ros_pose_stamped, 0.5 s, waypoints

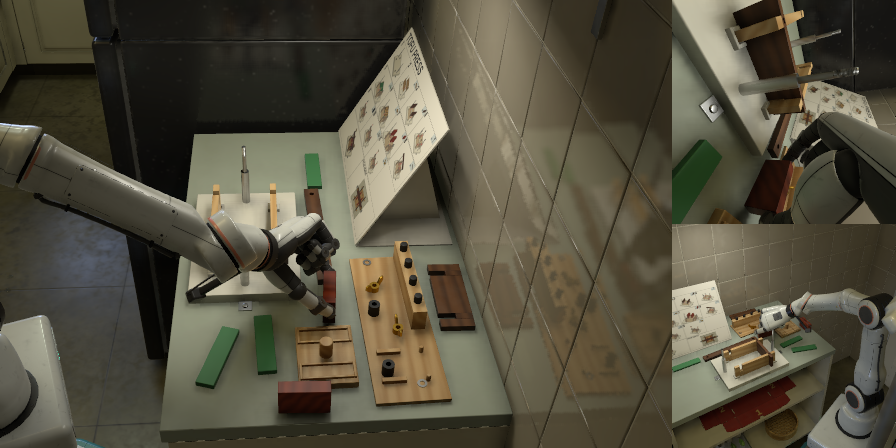R 641 -99 45, 60 -26 -76, 41 91 1, 50, tips 21 17 176, 21 114 178, 9 64 89, -14 61 79, -31 59 72. Base. Camera 239 -964 950, 34 70 -62, 91 -41 3
pose: {position: {x: 0.6408, y: -0.0991, z: 0.0445}, orientation: {x: 0.198, y: 0.916, z: -0.066, w: 0.342}}
gripper: {position: 0.0504}
thumb: {thumb_x: 0.0210, thumb_y: 0.0171, thumb_z: 0.1763}
index: {index_x: 0.0210, index_y: 0.1135, index_z: 0.1780}
middle: {middle_x: 0.0089, middle_y: 0.0640, middle_z: 0.0888}
ring: {ring_x: -0.0141, ring_y: 0.0611, ring_z: 0.0794}
little: {little_x: -0.0310, little_y: 0.0590, little_z: 0.0721}
base: {forward: 0.0000, left: 0.0000, turn_left: 0.000}

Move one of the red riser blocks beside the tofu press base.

pose: {position: {x: 0.6409, y: -0.0990, z: 0.0442}, orientation: {x: 0.198, y: 0.916, z: -0.066, w: 0.342}}
gripper: {position: 0.0589}
thumb: {thumb_x: 0.0218, thumb_y: 0.0102, thumb_z: 0.1764}
index: {index_x: 0.0219, index_y: 0.1213, index_z: 0.1780}
middle: {middle_x: 0.0089, middle_y: 0.0630, middle_z: 0.0918}
ring: {ring_x: -0.0141, ring_y: 0.0601, ring_z: 0.0814}
little: {little_x: -0.0310, little_y: 0.0580, little_z: 0.0741}
base: {forward: -0.0001, left: 0.0001, turn_left: 0.000}
